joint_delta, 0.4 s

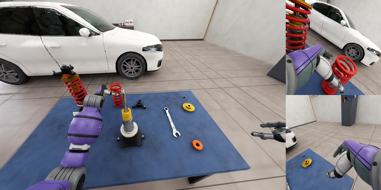R joints 67 110 -60 139 24 -40 140, 438 -370 951, 50 40 -77, 62 -78 0, 33, tips 15 13 124, 15 80 125, 6 43 74, -10 40 66. L joints 46 13 7 98 -2 -52 82, 656 322 856, 76 -35 -55, -41 -91 0, 96, tips 15 12 123, 21 -106 124, 4 -106 125, -13 -107 122. Torso joints 378. Base. Camera 186 15 1266, 75 14 -65, 18 -98 0

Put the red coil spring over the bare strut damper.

R500501501500502501499500t500500500i500500500m500500500r500500500 L561498447396455543556500t500500500i500500500m500500500r500500500 T499 B500500500
